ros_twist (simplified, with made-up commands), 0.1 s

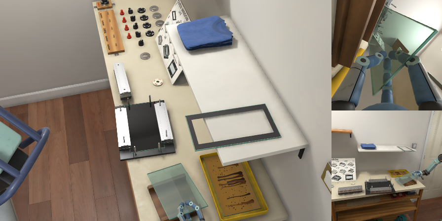R 498 341 95, -12 99 -1, 0 1 100, 6, tips 0 -9 148, 10 7 148, -10 7 148. Base. Camera 286 -421 1491, 13 67 -73, 97 -23 -3

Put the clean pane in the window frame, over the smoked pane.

twist: {linear: {x: -0.002, y: -0.017, z: 0.067}, angular: {x: 0.07, y: 0.00, z: 0.00}}
gripper: {position: 0.000}
thumb: {thumb_x: 0.000, thumb_y: -0.011, thumb_z: -0.002}
index: {index_x: -0.002, index_y: -0.009, index_z: -0.009}
middle: {middle_x: 0.002, middle_y: -0.008, middle_z: -0.009}
cmd_vel: {linear: {x: 0.000, y: 0.000}, angular: {z: 0.00}}
